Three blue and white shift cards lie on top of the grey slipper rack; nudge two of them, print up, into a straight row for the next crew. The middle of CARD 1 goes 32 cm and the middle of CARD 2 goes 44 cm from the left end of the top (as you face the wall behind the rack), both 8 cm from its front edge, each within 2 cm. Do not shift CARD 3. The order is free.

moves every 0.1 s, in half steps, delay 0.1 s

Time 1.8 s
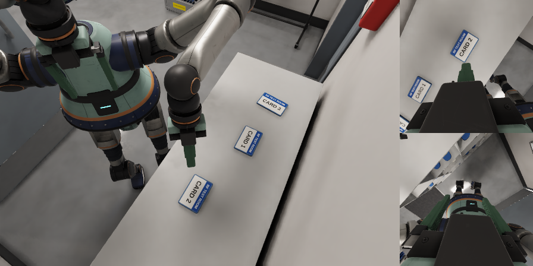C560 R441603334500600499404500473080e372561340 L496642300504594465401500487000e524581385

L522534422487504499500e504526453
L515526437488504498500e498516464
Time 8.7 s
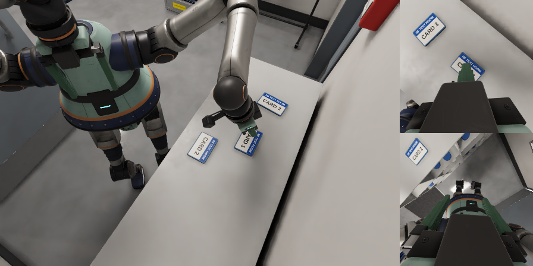C560 R441603334500600499404500473080e372561340 L540648332539591512528500404000e526580394

L506544493
L505538496
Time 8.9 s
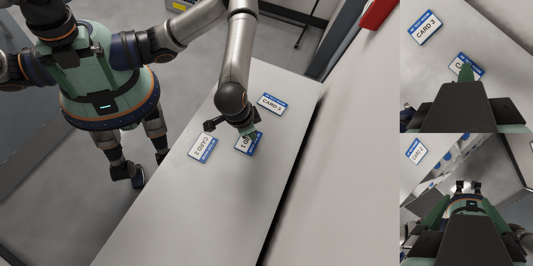C560 R441603334500600499404500473080e372561340 L541653331539591512528500404000e527581392

L502526499
L500520500
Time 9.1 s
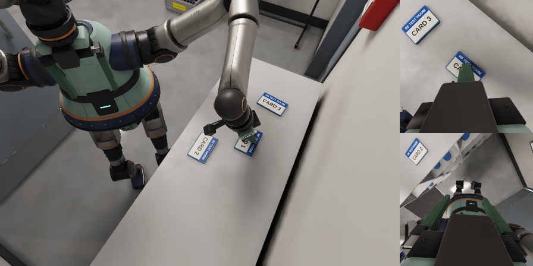C560 R440603334500600499404500473080e372561340 L541655331540591511528500404000e527581391

L498518510
L494516522
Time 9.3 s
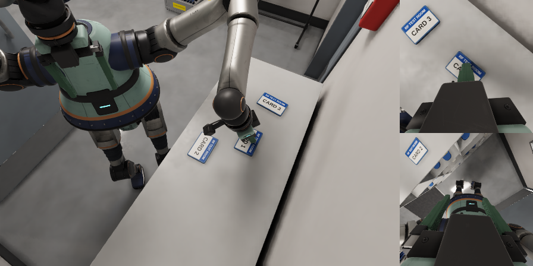C560 R441603334500600499404500473080e372561340 L541654331540591511528499404000e527581392

L486514540
L480514556503498503500
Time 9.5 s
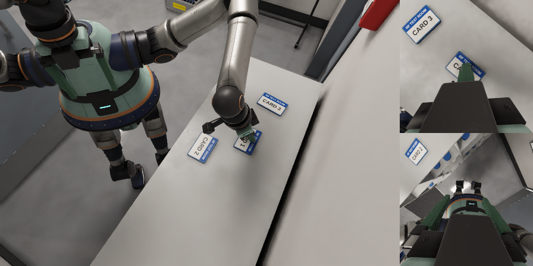C560 R441604334500600500404500473080e372561340 L540654334540591510528499404000e528581395

L471514562
L461512562503496503500
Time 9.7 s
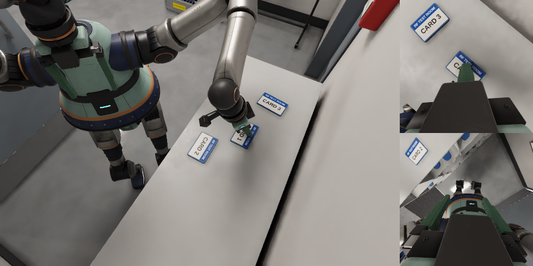C560 R441603334500600499404500473080e372561340 L537654340541591510528499404000e528582400

L450512557
L444512549
